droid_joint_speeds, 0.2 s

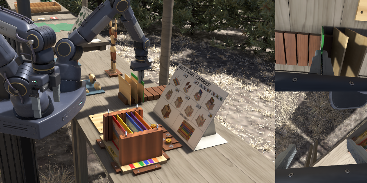R joints -15 -17 -28 115 -28 76 -7, 269 -371 1141, 0 0 -100, 0 100 0, 110. L joints 3 41 -56 103 32 39 61, 355 479 910, 0 0 -100, -76 -64 0, 2. Torso joints 591. Base. Camera 800 -1221 1629, -24 88 -41, 96 27 2

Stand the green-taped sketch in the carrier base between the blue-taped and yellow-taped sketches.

[0.00, -0.01, 0.00, 0.00, 0.00, 0.00, 0.00, 0.00, -0.22, -0.17, -0.22, 0.00, -0.17, 0.20, 0.13, 1.00, 0.000, 0.000, 0.000, 0.00]
